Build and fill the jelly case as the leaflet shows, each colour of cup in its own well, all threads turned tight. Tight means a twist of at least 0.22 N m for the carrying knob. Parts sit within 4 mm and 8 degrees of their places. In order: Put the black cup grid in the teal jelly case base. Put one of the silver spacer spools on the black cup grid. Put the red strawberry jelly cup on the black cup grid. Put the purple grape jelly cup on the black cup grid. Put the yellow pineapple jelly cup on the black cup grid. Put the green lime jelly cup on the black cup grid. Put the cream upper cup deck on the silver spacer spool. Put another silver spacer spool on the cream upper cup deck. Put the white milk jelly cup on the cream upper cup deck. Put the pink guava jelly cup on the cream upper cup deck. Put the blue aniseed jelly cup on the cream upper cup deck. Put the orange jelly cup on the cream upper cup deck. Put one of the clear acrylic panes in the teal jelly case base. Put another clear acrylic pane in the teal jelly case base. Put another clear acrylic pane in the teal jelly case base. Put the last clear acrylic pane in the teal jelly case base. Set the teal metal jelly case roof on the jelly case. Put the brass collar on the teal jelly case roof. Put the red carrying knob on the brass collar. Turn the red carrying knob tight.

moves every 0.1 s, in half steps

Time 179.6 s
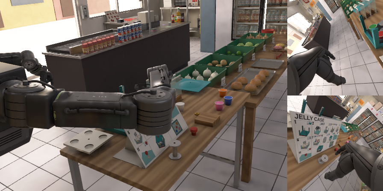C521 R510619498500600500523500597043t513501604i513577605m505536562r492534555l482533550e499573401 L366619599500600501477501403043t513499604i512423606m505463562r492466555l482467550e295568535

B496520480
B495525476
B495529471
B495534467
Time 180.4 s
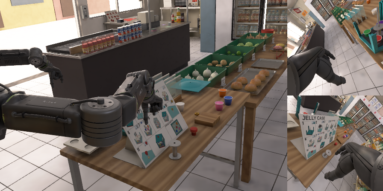C521 R497619485500600500542500591043t513501604i513577605m505536562r492534555l482533550e467573392 L375619612501600501459501409043t513499604i512423606m505463562r492466555l482467550e294568563

B492552449
B492555446
B492558443
B491561440
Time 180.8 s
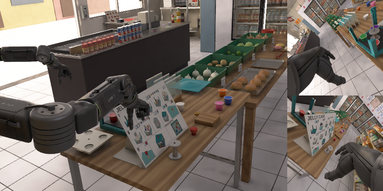C521 R485619476500600500556500583043t513501604i513577605m505536562r492534555l482533550e440573389 L385619621501600501444501417043t513499604i512423606m505463562r492466555l482467550e297568586

B491563438
B491565436
B491566435
B491568433
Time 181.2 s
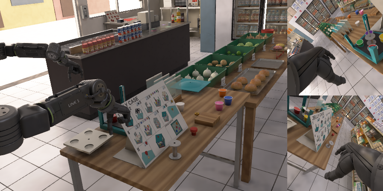C521 R468619469500600500571500571043t513501604i513577605m505536562r492534555l482533550e408573392 L398619630501600501429501429043t513499604i512423606m505463562r492466555l482467550e305568613

B491569432
B490570431
B490570431
B491570431
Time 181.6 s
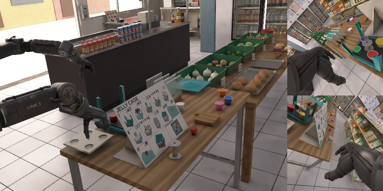C521 R449619464500600500584500554043t513501604i513577605m505536562r492534555l482533550e374573401 L414619636501600500416501445043t513499604i512423606m505463562r492466555l482467550e319568639

B491570432
B491570432
B491569432
B491567433
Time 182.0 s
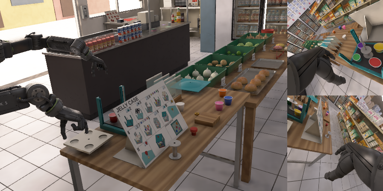C521 R430619464500600500593500536043t513501604i513577605m505536562r492534555l482533550e344573418 L431619640501600500407501464043t513499604i512423606m505463562r492466555l482467550e339568661

B490566435
B490564437
B491562439
B492560442
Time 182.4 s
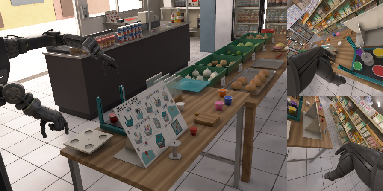C521 R412619467500600500598500517043t513501604i513577605m505536562r492534555l482533550e319573438 L447619639501600500402501482043t513499604i512423606m505463562r492466555l482467550e361568678

B492557444
B492554447
B492551450
B493547453
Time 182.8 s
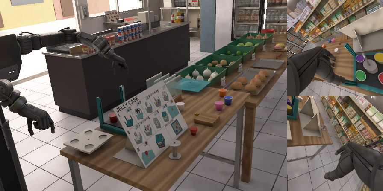C521 R398619473500600500600500501043t513501604i513577605m505536562r492534555l482533550e301573459 L461619637501600500400501499043t513499604i512423606m505463562r492466555l482467550e382568689

B493543457
B494540461
B494536465
B495532469
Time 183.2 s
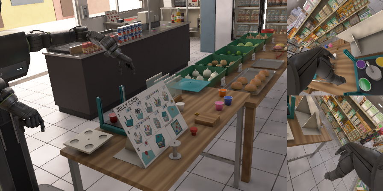C521 R388619478500600500599500489043t513501604i513577605m505536562r492534555l482533550e290573477 L470619633501600499401501511043t513499604i512423606m505463562r492466555l482467550e398568695

B495527473
B496523477
B496518482
B497514486
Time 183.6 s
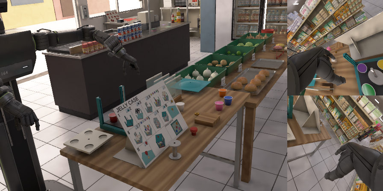C521 R383619482500600500598500482043t513501604i513577605m505536562r492534555l482533550e285573487 L476619631501600499402501518043t513499604i512423606m505463562r492466555l482467550e408568698

B498509491
B500504496
hold
hold
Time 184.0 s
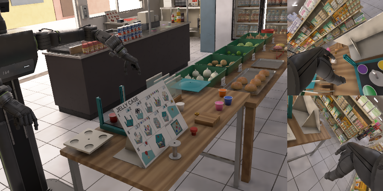C521 R382619483500600500598500480043t513501604i513577605m505536562r492534555l482533550e284573490 L477619630501600499402501519043t513499604i512423606m505463562r492466555l482467550e410568698

hold
hold
hold
hold
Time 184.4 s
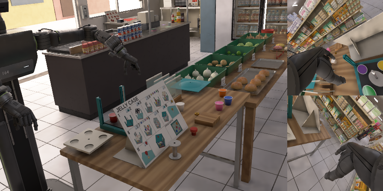C521 R381619483500600500598500480043t513501604i513577605m505536562r492534555l482533550e284573490 L477619630501600499402501519043t513499604i512423606m505463562r492466555l482467550e410568698

hold
hold
B501500502
B504500513
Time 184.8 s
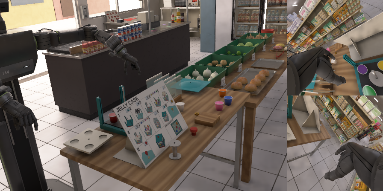C521 R382619483500600500598500481043t513501604i513577605m505536562r492534555l482533550e284573490 L477619630501600499402501519043t513499604i512423606m505463562r492466555l482467550e410568698

B509500531
B514500547
B517499557
B518499560
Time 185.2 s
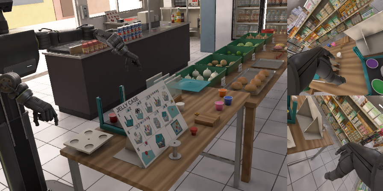C521 R403619490500600500600500493043t513501604i513577605m505536562r492534555l482533550e305573485 L478619649501600500400501507043t513499604i512423606m505463562r492466555l482467550e404568707

B517500556
B514500544
B508500527
hold
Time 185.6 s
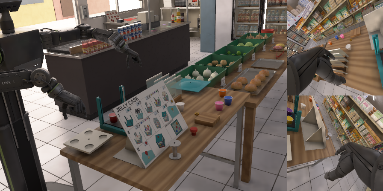C521 R425619501500600500600500507043t513501604i513577605m505536562r492534555l482533550e328573483 L478620669501600500400501493043t513499604i512423606m505463562r492466555l482467550e396568717

hold
hold
hold
hold
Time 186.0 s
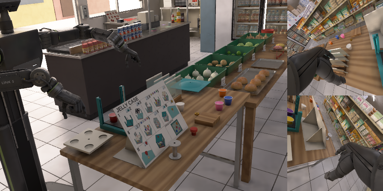C521 R423619501500600500600500507043t513501604i513577605m505536562r492534555l482533550e328573483 L477619669501600500400501493043t513499604i512423606m505463562r492466555l482467550e396568717

hold
hold
hold
hold
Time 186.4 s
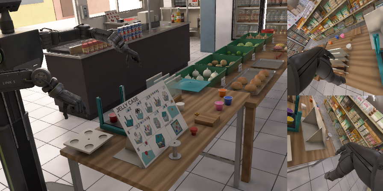C521 R424619501500600500600500507043t513501604i513577605m505536562r492534555l482533550e328573483 L477619669501600500400501493043t513499604i512423606m505463562r492466555l482467550e396568717

hold
hold
hold
R489522518506508498500t500501500 L483498477498498502500t500499500
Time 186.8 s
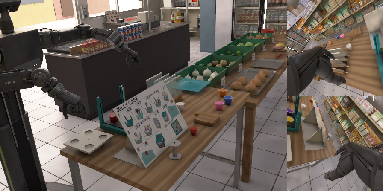C521 R424619501500600500600500507043t513501604i513577605m505536562r492534555l482533550e328573483 L477619669501600500400501493043t513499604i512423606m505463562r492466555l482467550e396568717

R476546535510516496500 L464498450498496506500t500496500i500502500
R466574553516524495500 L445498422496494508500t500491500i500507500m500500498r500500498l500500498
R459590562520528493500 L436498403496492510500t500499500i501500500m500501500r499500500l501500500
R455600570524532493500 L431498393495490512500t500503500i500498500m500500501l500500501
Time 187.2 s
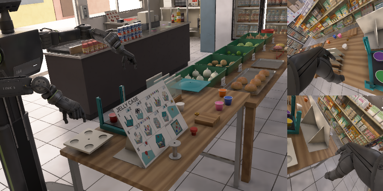C521 R420630509503600508600497494042t513502604i513577605m505536562r492534555l482533550e324577483 L470619657497600498401497490035t513493605i513427606m505463561r492466554l482467549e399568715

R453604576526534493500 L429498389495490514500m500500501r500500501l500500501e548498456
R453604578526534493500 L427500389493490514500e552488448
R453604578526534491500 L425500391493490514500e555474442
R453606578526534491500 L425498389493490514500
